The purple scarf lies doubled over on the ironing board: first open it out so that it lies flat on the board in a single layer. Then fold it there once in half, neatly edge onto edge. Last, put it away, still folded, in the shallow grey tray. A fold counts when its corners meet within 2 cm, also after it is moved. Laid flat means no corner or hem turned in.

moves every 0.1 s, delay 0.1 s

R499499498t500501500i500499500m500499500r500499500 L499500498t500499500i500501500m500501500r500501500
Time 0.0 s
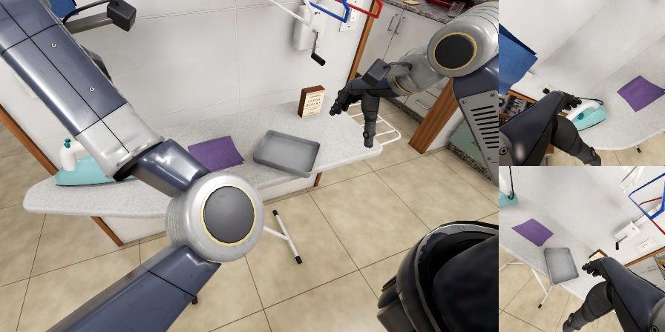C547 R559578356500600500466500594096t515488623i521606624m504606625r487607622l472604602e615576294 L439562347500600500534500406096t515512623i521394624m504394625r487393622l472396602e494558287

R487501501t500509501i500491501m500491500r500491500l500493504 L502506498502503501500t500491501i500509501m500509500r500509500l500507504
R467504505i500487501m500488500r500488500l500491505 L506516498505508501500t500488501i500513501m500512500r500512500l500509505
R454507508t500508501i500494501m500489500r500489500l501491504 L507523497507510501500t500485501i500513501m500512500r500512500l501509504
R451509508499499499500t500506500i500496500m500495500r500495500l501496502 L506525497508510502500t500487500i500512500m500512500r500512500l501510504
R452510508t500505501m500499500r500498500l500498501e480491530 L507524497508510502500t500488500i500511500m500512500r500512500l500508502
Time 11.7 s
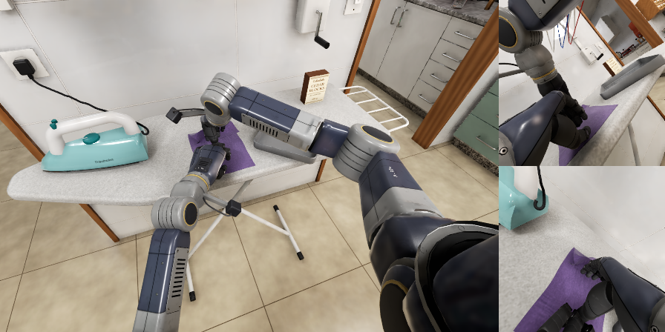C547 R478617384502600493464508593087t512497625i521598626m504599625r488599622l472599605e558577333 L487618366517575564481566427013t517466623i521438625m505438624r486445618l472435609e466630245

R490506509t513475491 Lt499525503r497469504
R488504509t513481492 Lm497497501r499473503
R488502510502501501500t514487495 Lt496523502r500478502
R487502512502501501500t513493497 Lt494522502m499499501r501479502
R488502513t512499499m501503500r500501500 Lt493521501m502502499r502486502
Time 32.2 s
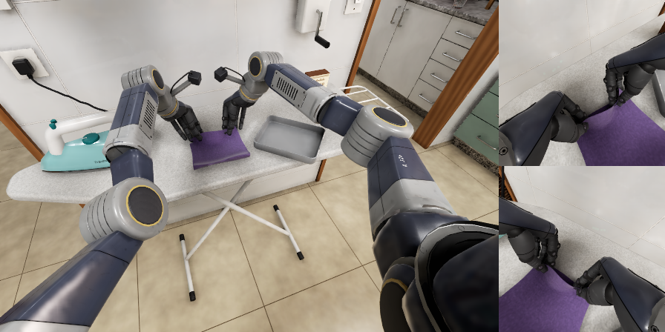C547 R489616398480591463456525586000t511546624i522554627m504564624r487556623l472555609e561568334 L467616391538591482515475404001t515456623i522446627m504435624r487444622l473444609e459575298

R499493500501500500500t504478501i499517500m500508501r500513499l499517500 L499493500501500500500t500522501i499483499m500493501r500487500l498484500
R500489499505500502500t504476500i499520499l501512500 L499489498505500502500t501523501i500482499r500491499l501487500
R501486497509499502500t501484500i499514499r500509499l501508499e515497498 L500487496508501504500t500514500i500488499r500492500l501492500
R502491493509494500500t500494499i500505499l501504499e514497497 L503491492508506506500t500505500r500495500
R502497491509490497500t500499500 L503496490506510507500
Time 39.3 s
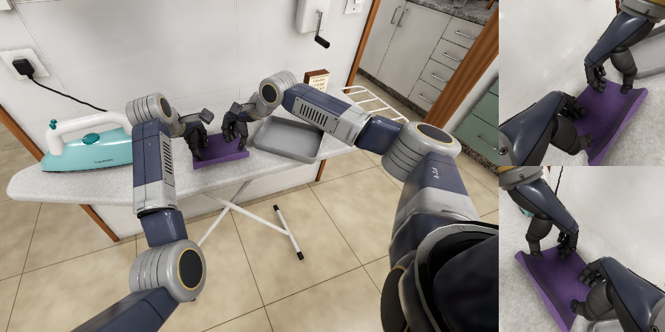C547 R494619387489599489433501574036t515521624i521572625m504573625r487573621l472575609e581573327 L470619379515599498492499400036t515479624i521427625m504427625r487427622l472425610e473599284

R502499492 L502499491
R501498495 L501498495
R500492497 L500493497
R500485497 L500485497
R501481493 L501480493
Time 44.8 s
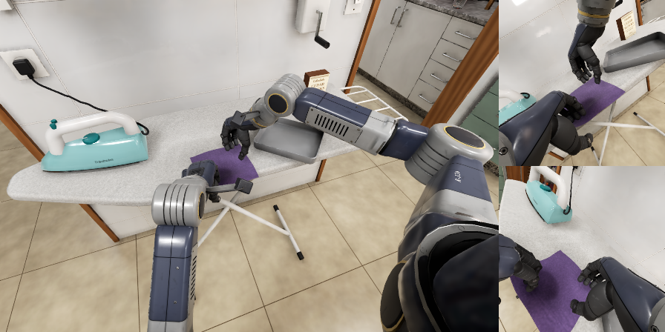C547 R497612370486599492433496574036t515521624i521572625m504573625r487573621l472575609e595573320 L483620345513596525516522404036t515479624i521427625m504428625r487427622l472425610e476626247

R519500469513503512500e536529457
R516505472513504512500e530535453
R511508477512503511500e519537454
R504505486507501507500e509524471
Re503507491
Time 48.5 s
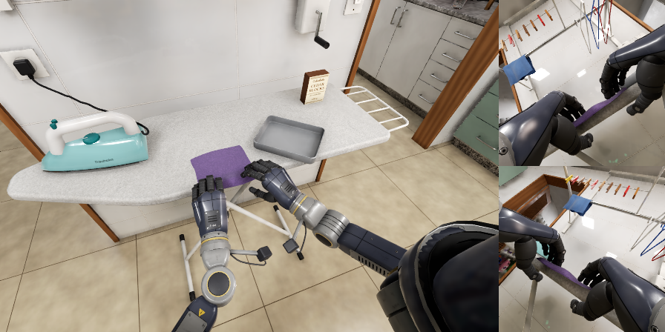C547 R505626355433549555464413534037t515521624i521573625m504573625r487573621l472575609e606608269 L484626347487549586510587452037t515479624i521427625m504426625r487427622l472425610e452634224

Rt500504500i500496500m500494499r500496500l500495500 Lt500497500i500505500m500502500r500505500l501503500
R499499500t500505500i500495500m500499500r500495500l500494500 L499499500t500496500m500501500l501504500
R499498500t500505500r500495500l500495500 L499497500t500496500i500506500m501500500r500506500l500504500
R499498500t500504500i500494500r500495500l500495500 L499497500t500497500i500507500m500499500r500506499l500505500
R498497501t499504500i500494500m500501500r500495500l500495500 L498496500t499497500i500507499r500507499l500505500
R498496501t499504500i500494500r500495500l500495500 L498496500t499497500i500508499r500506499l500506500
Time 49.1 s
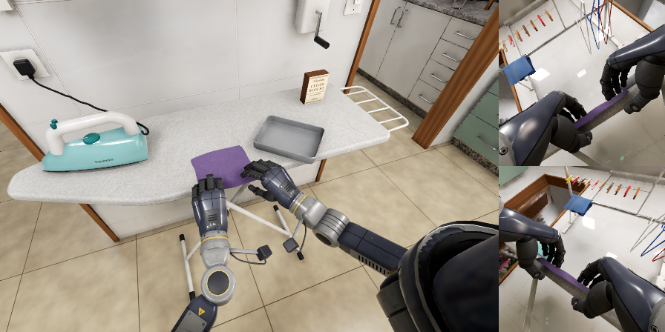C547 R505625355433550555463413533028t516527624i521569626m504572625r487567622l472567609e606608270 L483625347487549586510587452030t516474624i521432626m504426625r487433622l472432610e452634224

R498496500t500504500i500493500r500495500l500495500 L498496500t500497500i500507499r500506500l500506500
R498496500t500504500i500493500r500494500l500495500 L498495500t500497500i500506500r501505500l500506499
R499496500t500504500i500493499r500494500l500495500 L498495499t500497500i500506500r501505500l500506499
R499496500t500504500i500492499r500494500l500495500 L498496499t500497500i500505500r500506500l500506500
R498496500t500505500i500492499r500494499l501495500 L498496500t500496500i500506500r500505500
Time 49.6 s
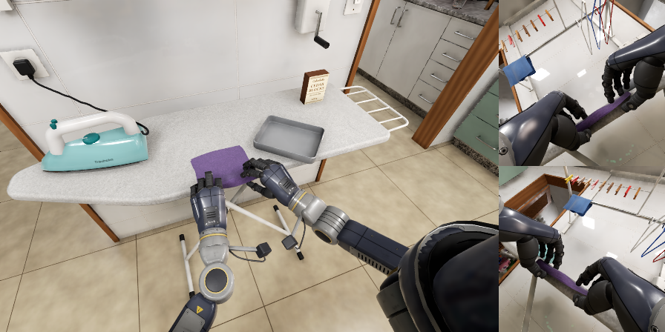C547 R504623356433550555463413534020t515532625i521561626m504573625r487561622l472559609e606608270 L483623348487549586510587452022t515470624i521440626m504426625r488440622l472440609e452634224

R498496500t500506500r500493499l501495500 L498496500t500495500i499507499r500506500l501505500
R499496500t500506499i500493499r501493499l500495500 L498496500t500494500i499508499r500506500l501506500
R499496500t500507499i500493499r501493499l500495500 L498496500t500497500i500509499r500506499l500505500
R499496501t500507499i500493499r501493499l500496500 L498496500499499500500t500491498i500507498m500503500r500496499l500497500
R499493501497500498500t500505499i499493498r500493499 L497494501496499498500t502479493i499512495m500506499r500495499l500493500
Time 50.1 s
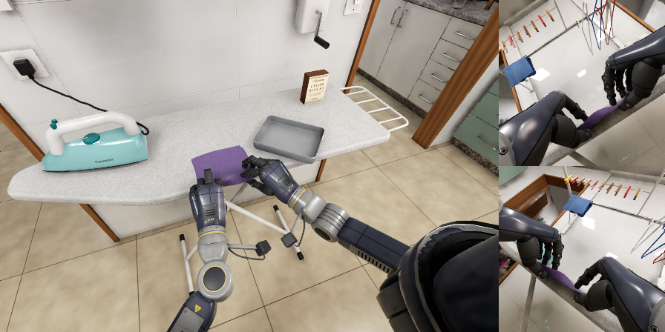C547 R503621356433550555463413534012t515537625i522554626m504573625r487553622l472551609e606608271 L483621348487550586510587451020t515471626i522445627m504426625r487449622l472449609e453634225

R499491500494500497500t500508498m500497500r500503499l500507500 L498491501494500497500t503469488i498517493m500509498r500496500
R499493499496500498500t501519493i498488496m500494499 Lt503468487i498519492m501507498
R500497499t503529487i498484493m500492498 L499498499499500499500m501505498
Rt503530486i498481492m500493498r501500500 Lr500502500l500501500
Rr500498500l500499500 L500501499m500502500
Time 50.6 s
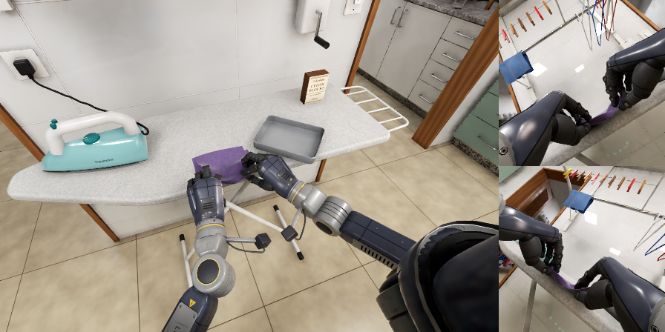C547 R503618356435555552461416538004t514540624i519553626m504566624r487556622l472557609e607606272 L482618348488555583514583447003t520460623i529447626m505437623r487444622l472442609e455634226

Li490517493r500502500l500502500
Rt503528487m500498500r500497499 Lt499475488i490518493
Li495521492m500501500
Ri497479491 Li498523491r500501500l500501500
Rr500497499l500499500 Lt501477489m500502500r500501500l500501500
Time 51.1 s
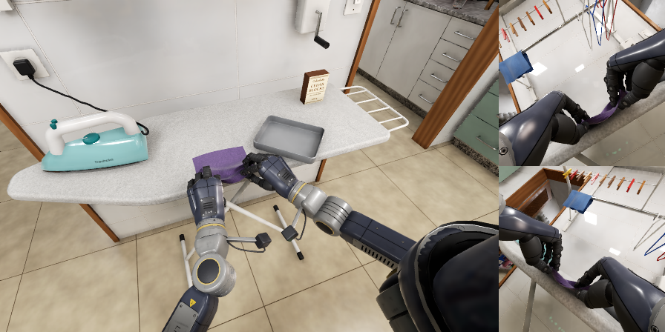C547 R503618356434555552461416538001t516543624i522554627m504563624r487556622l472555609e607606272 L483618349488555583514583446001t516457623i521443627m505438623r487446622l472444609e455634226

Li499524490r500502500l500501500
Rm500497499 Lt503476489i498524490
Rt503528487 Ll500501500
Li498525490
hold
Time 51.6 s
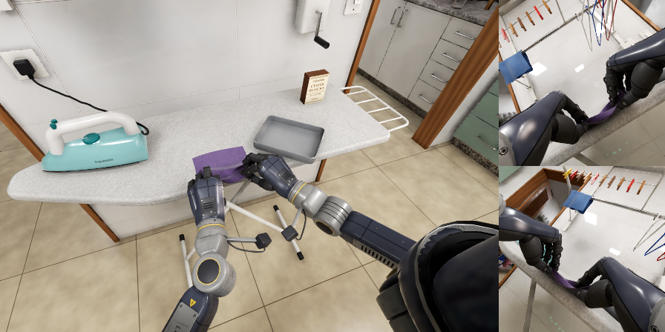C547 R503618356434555552461416538001t515543624i522554627m504563624r487555622l472555609e607606272 L482618349488555583514583446000t516456623i523443628m505439623r487448622l472446609e455634226

Rr501497499
Rt503528486 Lm500501499
Lr500501500
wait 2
Le495500502
hold
Le494501502
hold
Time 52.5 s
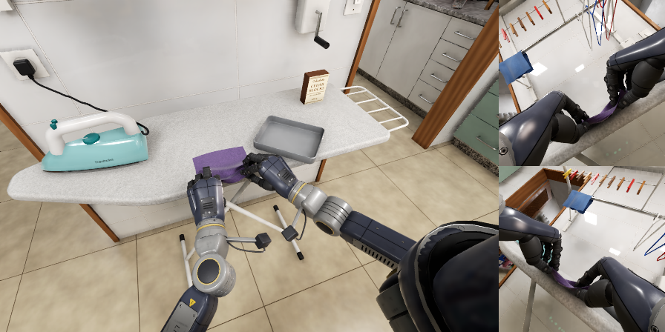C547 R503618356434555552461416538001t515543624i522554627m504563624r487555622l472555609e607606272 L482618349488555583514583446000t517456623i523443628m505440623r487449622l472446609e453634227

hold
Le495500502
hold
Le495500502
hold
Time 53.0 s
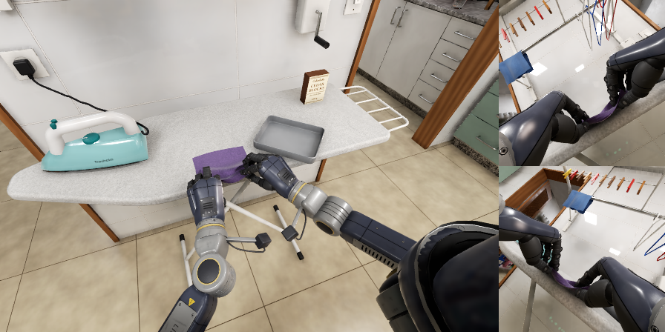C547 R503618356434555552461416538001t515543624i522554627m504563624r487555622l472555609e607606272 L482618348488555583514583446000t517456623i523443628m505440623r487449622l472446609e451634228

Le495500502
hold
R499497500499501499500 L498497500e495500504
R498486504498501499500 L497486503499501500500
R497474509498500499500 L495475508498500499500
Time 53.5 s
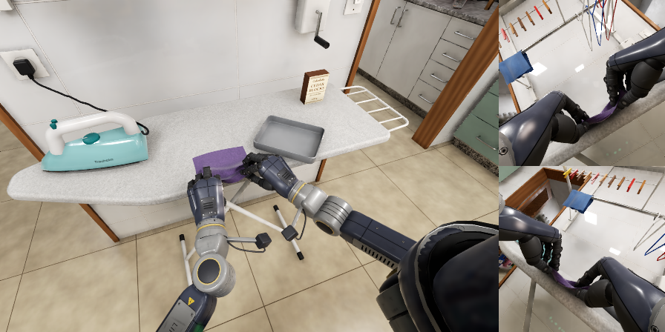C547 R503617357435556552460417539001t515543624i522554627m504563624r487555622l472554609e607606273 L482617349488555582514583446000t517456623i523443628m505440623r487449622l472446609e449634231

R496467513498500498500 L494466511497500498500
R495462515498500498500 L493461513497500499500
R494457516498500498500 L492456516498500499500
R493454519498501499500 L491452519498500499500
R492452523498501499500 L489450521498500499500
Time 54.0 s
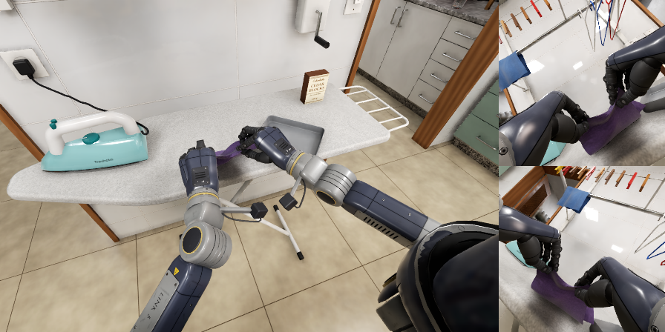C547 R500598365437560549458420543001t516543624i522554627m504563624r487554622l472554609e608598288 L479598357490560579516580442000t517456623i523443628m505440622r487449622l472446609e450630249

R491453524498500498500 L489451522498500498500
R492459522498500499500 L490459522
R497469519499502500500 L494468521499501499500
R508480516500506500500 L504478522500505500500
R521488515501509500500 L516486524502508500500
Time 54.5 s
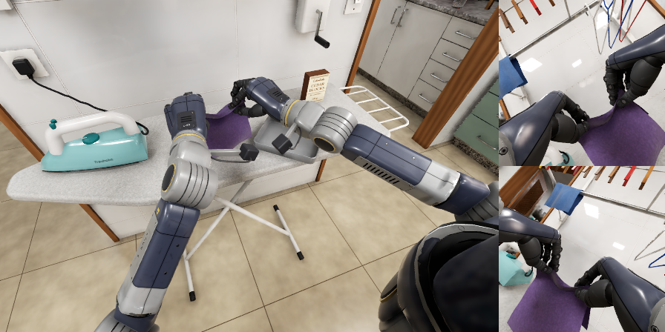C547 R497578376438563547457423546001t516543624i522554627m504563624r487554622l472554609e607583303 L476579368491563577517577439000t517456623i523443628m505440622r487449622l472446609e452622266

R533493517502512501500 L529491526503512500500e499485520
R541494518503515501500e503519482 L538492528503515500500
R545495519503516501500e501520482 L541494530503516500500
R544497519503516500500 L542495530503516500500
R540499518502515500500 L539496529503515500500
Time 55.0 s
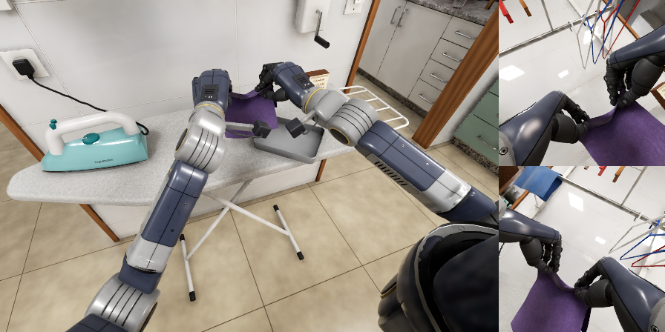C547 R518574387452560564471420553001t515543624i522554627m504563624r487554622l472554609e607593294 L496575386511560579500579439000t517456623i523443628m505440622r487449622l472446609e452611280

R536499518502514500500 L535497528503514500500
R534500517502513500500 L533498527503513500500
R532502516502513500500 L533500527503513500500
R532503517502513500500 L535501527502514499500
R530504516502512499500 L533502526502513499500
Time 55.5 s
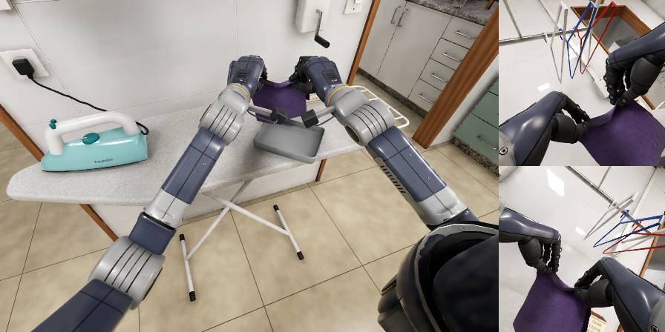C547 R536575397467558575484418556001t515543624i522554627m504563624r487554622l472555609e604601291 L514575400528558577486581444000t517456623i523443628m505440622r487449622l472446609e455600288

R525504513502510499500 L527502521502510499500
R520503510502508500500e492508500 L523502516502509499500
R518502509501508500500 L521502514502508499500
R511501505501505500500 L511497510502505499500
R504500501 L503494503
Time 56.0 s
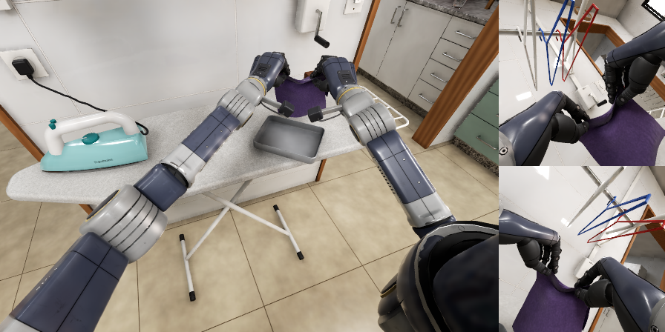C547 R551577405483556581494417556001t515543624i522554627m504563624r487554622l472554609e598608290 L530578413543556571475583450000t517456623i523443628m505440622r487449622l472446609e460574298

hold
hold
hold
L500498497
hold
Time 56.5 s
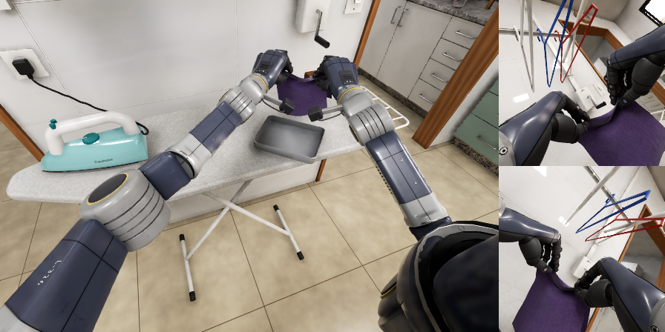C547 R552578406483555582495417555001t515543624i522554627m504563624r487554622l472554609e598608290 L530578414544555571475583450000t517456623i523443628m505440622r487449622l472446609e461572298

hold
hold
hold
hold
hold
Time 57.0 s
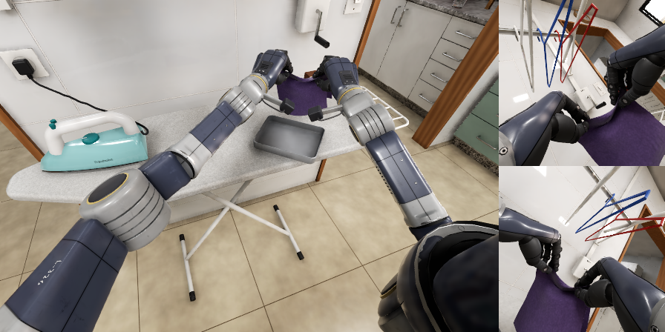C547 R552578406483555582495417555001t515543624i522554627m504563624r487554622l472554609e598608290 L530578414544555571475583450000t517456623i523443628m505440622r487449622l472446609e461572298

hold
hold
hold
hold
hold
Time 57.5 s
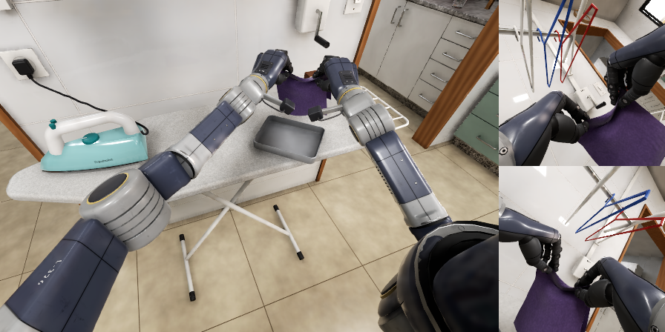C547 R552578406483555582495417555001t515543624i522554627m504563624r487554622l472554609e598608290 L530578414544555571475583450000t517456623i523443628m505440622r487449622l472446609e461572298

hold
hold
hold
hold
hold
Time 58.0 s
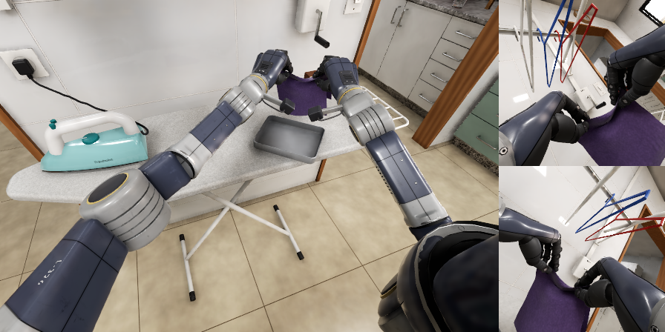C547 R552578406483555582495417555001t515543624i522554627m504563624r487554622l472554609e598608290 L530578414544555571475583450000t517456623i523443628m505440622r487449622l472446609e461572298

hold
hold
hold
hold
R500500499 L499499498
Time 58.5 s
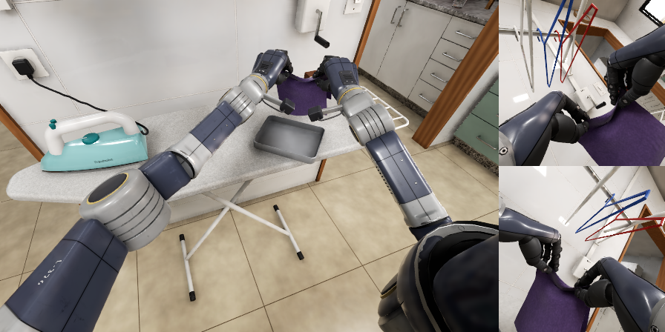C547 R552578406483555582495417555001t515543624i522554627m504563624r487554622l472554609e598608290 L530578414544555571475583450000t517456623i523443628m505440622r487449622l472446609e461572298

R499506506500498500500 L498505503500498499500
R497513512500496500500 L496513507500496499500
R498520505 L497521500500497500500
R497524493499499500500 L497524490499499500500
R494523482497499500500 L494523480497500500500
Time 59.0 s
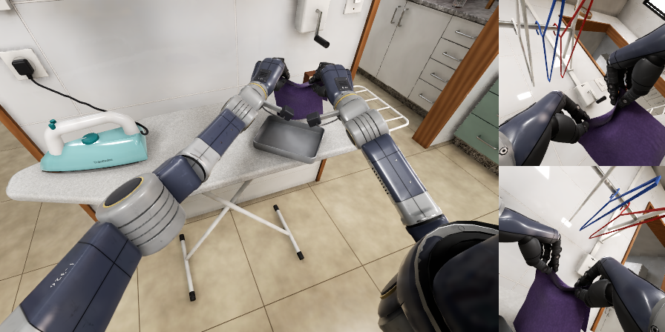C547 R550587408480556581493417556001t515543624i522554627m504563624r487554622l472554609e596611288 L529587415541556572477583448000t517456623i523443628m505440622r487449622l472446609e464577297

R492519475496500500500 L492520473496500500500
R491518471495500500500 L491517469495500500500
R491519470494500501500 L491516468495500501500e486541480
R491518469494500501500 L491516469495500501500e484532481
R490518469494500500500 L490516469494500500500e486529481
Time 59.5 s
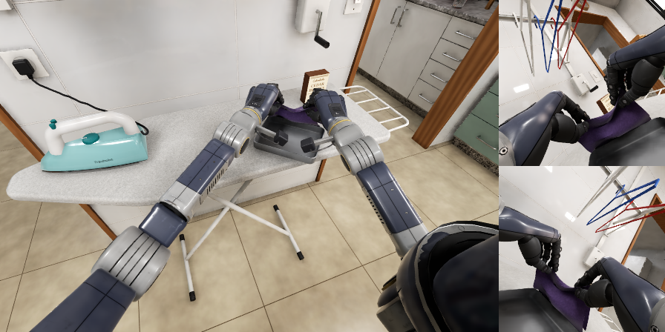C547 R546597395479562576494422562001t515543624i522554627m504563624r487554622l472554609e593617279 L525597402540563567476578442000t517456623i523443628m505440622r487449622l472446609e457598289

R490517469493500500500 L490515468494500500500
R490516469493500501500e494507476 L490515469494500501500
R491516470493499501500e494505477 L490514471494501501500
R491515472494499501500e493506478 L491513473494501500500
R493514479495500500500e494504483 L493513479495500500500
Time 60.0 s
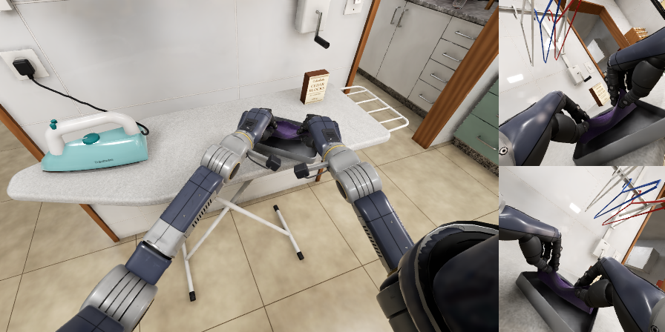C547 R541607379478570568495430571000t515543624i522554627m504563624r487554622l472554609e588623265 L519607386539571559475570433000t517456623i523443628m505440622r487449622l472446609e450612279

R496512487496500500500e496502489 L495511487497500500500
R498508493497499500500 L497505494498500500500
L499500498
hold
hold
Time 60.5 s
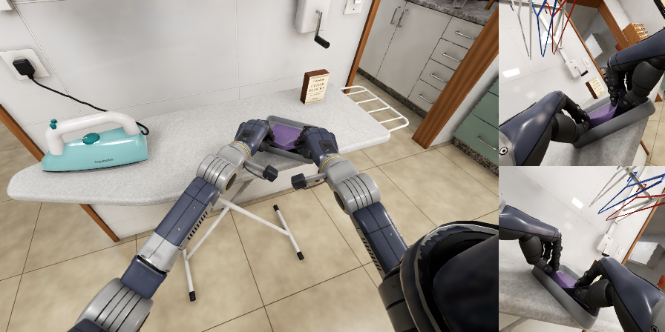C547 R540611375478573564495433574000t515543624i522554627m504563624r487554622l472554609e586625259 L518612381538574556475566429000t517456623i523443628m505440622r487449622l472446609e448616274

hold
hold
hold
R500497498 L499495499
R500496498t502520491i498484494m500498500r500501500l500502500 L499494499t501484493i496519493m500499501r500497500l500498500
R499496497t501502497i499498497m500500501r500506500l499507500 L499494498t499500499i498503498m500497502r500491500l500494500
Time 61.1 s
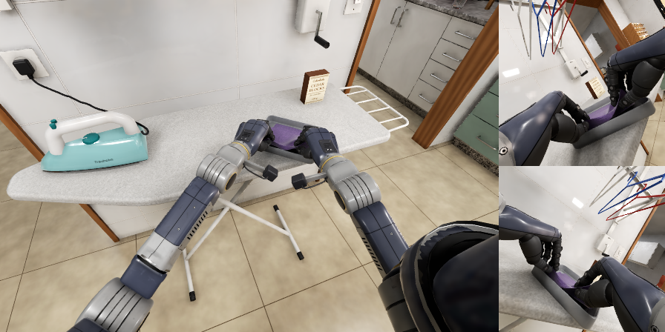C547 R540611375478573564495433574000t515543624i522554627m504563624r487554622l472555609e586624260 L518611381538574556475566429000t516456623i523442628m505440623r487448622l472446609e448616274

R499496496t500488500i499509500m500501501r500508499l500510500 L499494497t499513501i499495498m499496502r501492499l500491500
R499497495t500485501i499512500r500509499 L498495496t499516502i500491499r500491500
R497497493500500500500t500486502i499509499l501506500 L498495494t499514502i499492499m500498501r500493500l500493500
R495496488t500494500i500503498e507496497 L498495488t500506501i500497500
R493494484i500499499e528483499 L496493484t500501500i500501499
